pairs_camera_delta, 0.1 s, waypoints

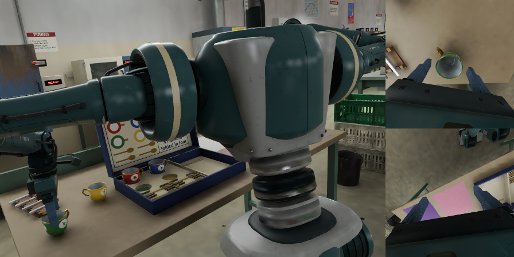R 359 -138 1003, 10 97 24, -90 19 -40, 110. L -392 241 794, 10 96 25, 42 19 -89, 86. Base. Camera 449, -10 -97 -24

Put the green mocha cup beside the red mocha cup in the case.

R: position x=+0 y=+0 z=+0 | L: position x=+0 y=+22 z=+6 rotation rx=+0.1 ry=+0.3 rz=+0.2 | base forward=+0 left=+0 turn_left=+0.0
